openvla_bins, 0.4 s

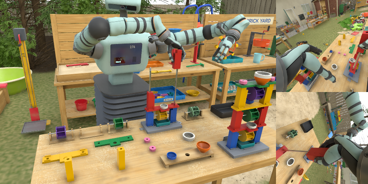R 191 -157 1044, 12 99 -8, 96 -10 27, 28, tips 12 19 104, 18 59 105, 3 60 106. L 371 -165 1009, -50 77 41, 21 -35 91, 81, tips 13 10 103, 18 -89 104, 3 -90 105. Base. Camera 594, 1 -93 -37

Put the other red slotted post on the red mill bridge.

128 183 150 128 129 129 43 129 129 128 128 128 128 128 128 128 128 128 128 128 128 128 255 128 128 128 128 128 128 128 128 128 128 128 128
